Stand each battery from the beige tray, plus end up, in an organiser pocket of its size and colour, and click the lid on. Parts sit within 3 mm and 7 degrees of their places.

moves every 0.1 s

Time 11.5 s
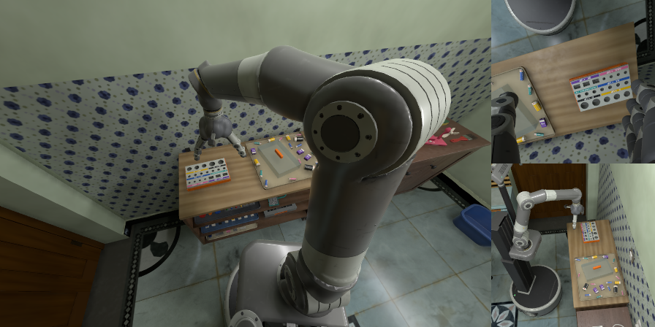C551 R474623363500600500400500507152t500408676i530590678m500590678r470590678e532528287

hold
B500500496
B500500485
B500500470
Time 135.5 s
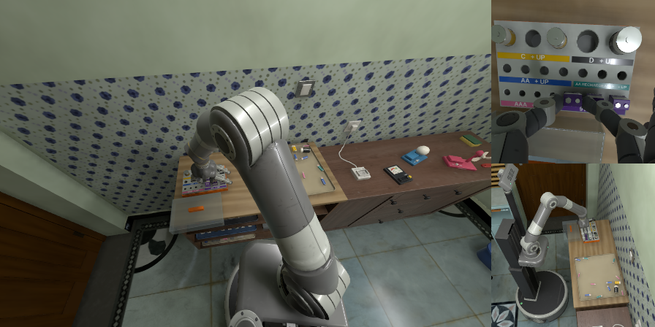C551 R450681366492598516598505519023t500475676i530614666m500521678r470615665e501543302

R498502492512500496500i500504497r500501499
R498502493510501496500i500501499r500501499
R499502495507501497500i500501499
R499502496
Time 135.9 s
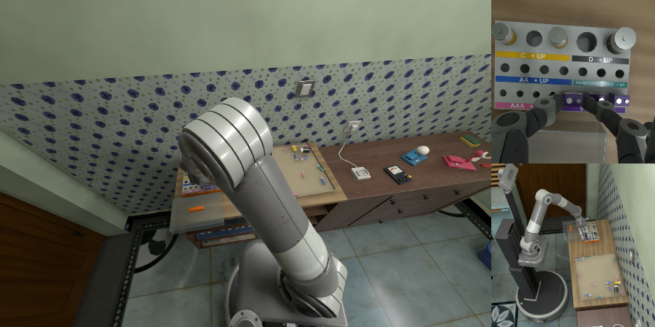C551 R450681364497596528598498519023t500476676i530618663m500522678r470615665e494542293

R499501498501500500500i500499500
hold
R499501499i500498502
Ri500499501
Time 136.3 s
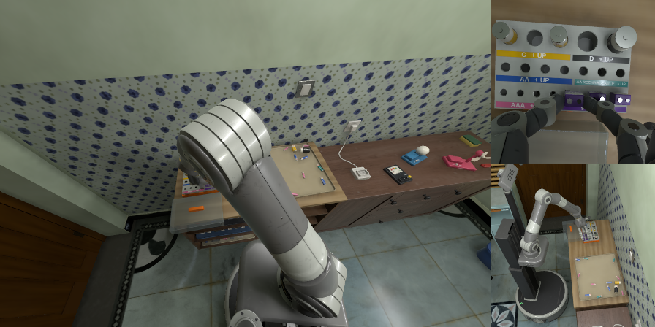C551 R449682364497596529598498519023t500476676i530617664m500523678r470615664e493542292

Rt500501500m500497499
Ri500499500m500499500
Rt500499500i500501499m500501500
Rt500497500m500502500
hold
R501500501
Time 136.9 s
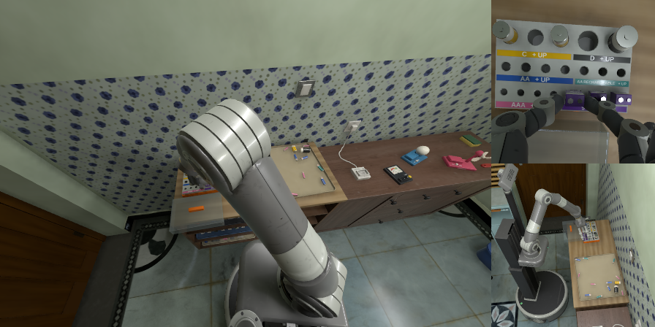C551 R449682364497596529598498519027t500475676i530616664m500524678r470615664e493542292

R501499501m500501500
R501492501499500500500
R501486501497500500500
R500486503492500499500i500503497r500504497
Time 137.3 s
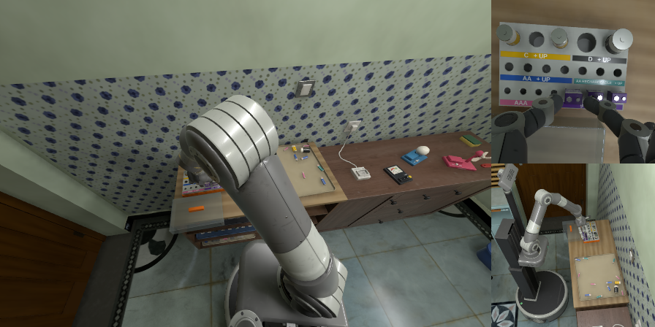C551 R450679364497596527598498519029t500473676i530616664m500525678r470615664e496541292

R500490504488500498500i500506495r500506495
R500493505486500498500i500507495r500507494
R499494504485500499500t500505500i500506495m500496500r500506495
R500495503488500499500t500506500m500495500
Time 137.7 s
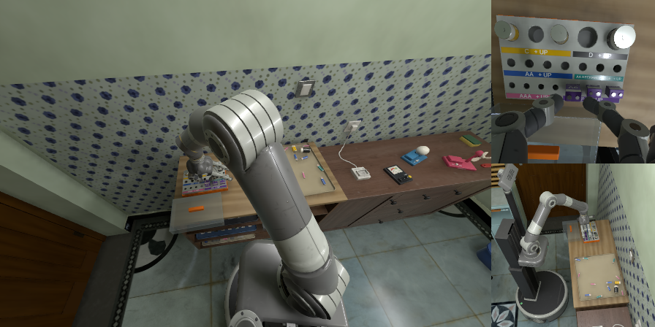C551 R449675365499600508598499519027t500474676i530623658m500524678r470622659e499544301

R500497503492500499500t500506500m500495500
R500498501496500500500t500505500m500495500
Rt500503499i500500501m500497499
Rt500506498i500497503m500492497r500496503
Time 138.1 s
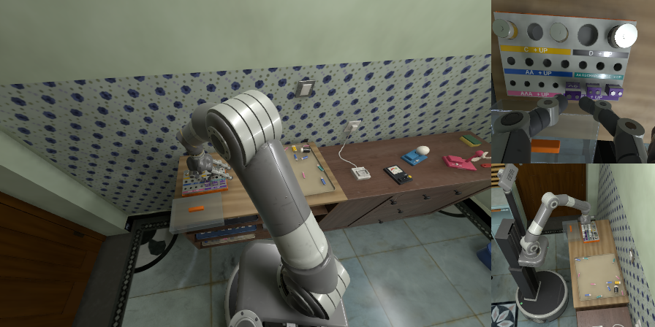C551 R449674366500600500598500519014t500481676i530625657m500518678r470624657e499545304

Rt500502499i500500501m500498499r500500501
Rt500504499i500497502m500495499r500498502
Rt500503501i500501499m500499502r500503498
hold
